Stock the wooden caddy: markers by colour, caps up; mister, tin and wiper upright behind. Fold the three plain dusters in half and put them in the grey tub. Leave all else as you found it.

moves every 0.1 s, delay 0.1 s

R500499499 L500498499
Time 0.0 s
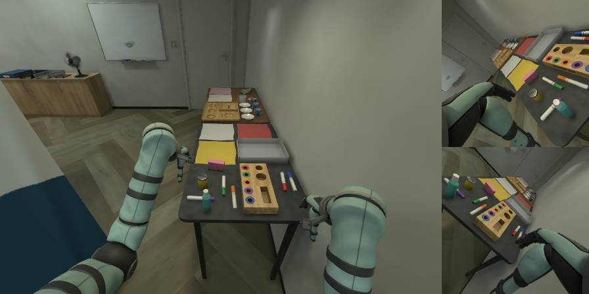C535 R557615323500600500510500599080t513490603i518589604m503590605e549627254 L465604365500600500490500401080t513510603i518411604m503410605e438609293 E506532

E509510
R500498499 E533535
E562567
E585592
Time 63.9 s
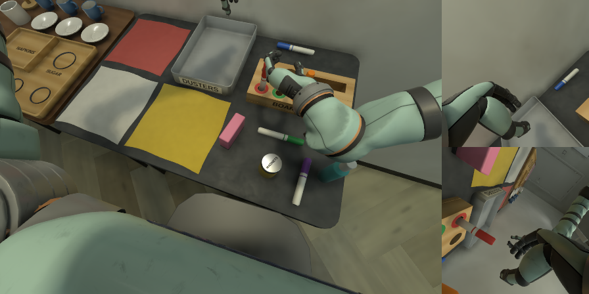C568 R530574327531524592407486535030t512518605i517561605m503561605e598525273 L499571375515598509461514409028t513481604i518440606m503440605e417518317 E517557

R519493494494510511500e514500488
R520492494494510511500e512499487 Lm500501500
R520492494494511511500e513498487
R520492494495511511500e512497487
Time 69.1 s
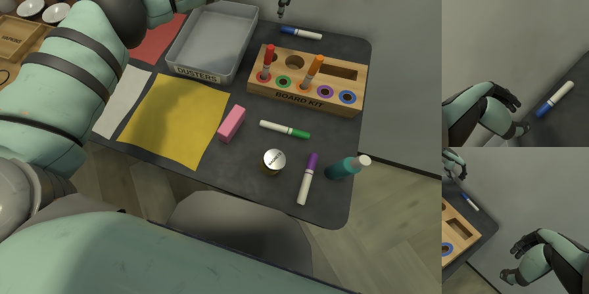C571 R599555305495600501535501594030t512518605i517561605m503561605e625519214 L534585380512598514461518410028t513481604i518440606m503441605e451547321 E517557

R498495496
hold
hold
L500501501
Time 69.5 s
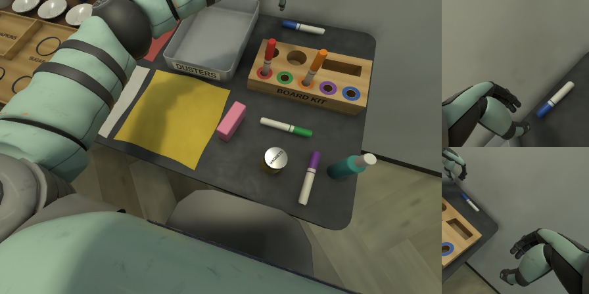C571 R599552303495600502535500594030t512518605i517561605m503561605e625520214 L533582379512598515461519410028t513481604i518440606m504441605e451552321 E517557

L502503502
L504506503
L507509505499500500500
L509512507498499501500
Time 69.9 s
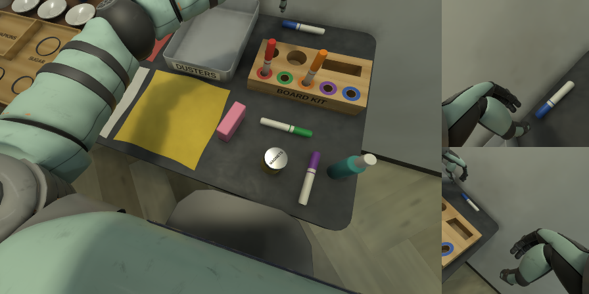C571 R599553303495600502535500594030t512518605i517561605m503561605e625520213 L535584380512598515461519410028t513481604i518440606m504441605e452553320 E517557

L511515508
L512517509499500501500
L510518508
L507517507499500500500
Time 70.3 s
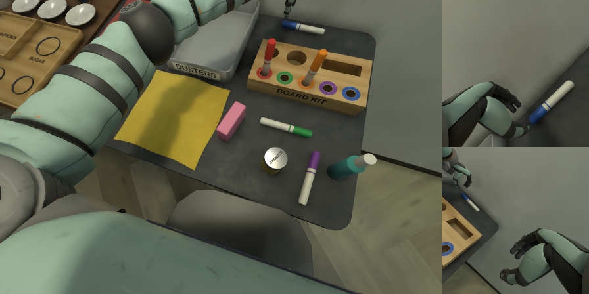C571 R599553303495600502535500594030t512518605i517561605m503561605e625520214 L540591384510599512461515409028t513481604i518440606m504441605e462554318 E517557

L504517505
L502516503
L500514502
L499512500
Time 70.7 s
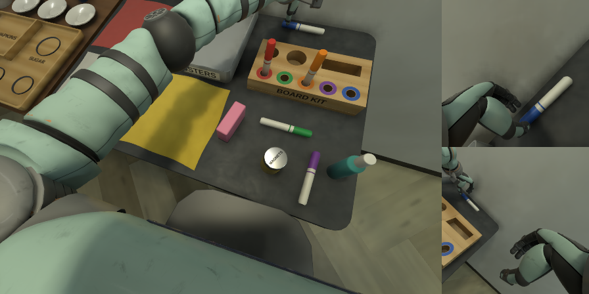C571 R599553303495600502535500594030t512518605i517561605m503561605e625520214 L543599387510599511461514409028t513481604i518440606m504441605e471555314 E517557

L499509499
L499507500
L499505499
L499503498
